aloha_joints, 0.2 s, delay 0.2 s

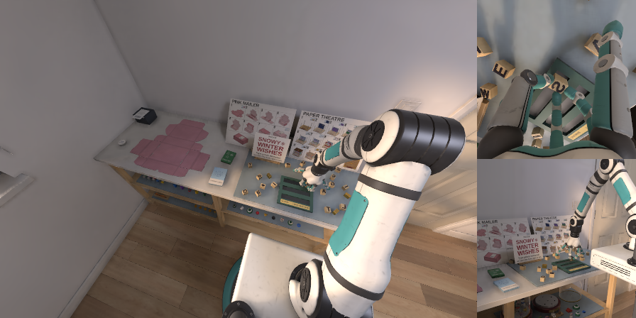R joints 2 33 117 -5 22 -158, 557 -27 48, 14 -4 -99, -93 33 -15, 24, tips 0 -20 147, 100 -32 140, 13 18 147, -10 14 145, -96 -31 142. Torso joints 688. Base. Camera 15 209 828, 59 19 -78, 30 -95 0
[0.038, 0.577, 2.042, -0.094, 0.380, -2.751, 0.15, 0.000, -0.020, 0.147, 0.100, -0.032, 0.140, 0.013, 0.018, 0.147, -0.010, 0.014, 0.145, -0.096, -0.031, 0.142, 0.688, 0.000, 0.000, 0.000]

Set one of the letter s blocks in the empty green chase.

[0.039, 0.605, 1.996, -0.089, 0.463, -2.760, 0.05, 0.000, -0.015, 0.145, 0.104, -0.034, 0.137, 0.009, 0.012, 0.145, -0.009, 0.014, 0.145, -0.096, -0.031, 0.142, 0.688, 0.000, 0.000, 0.000]
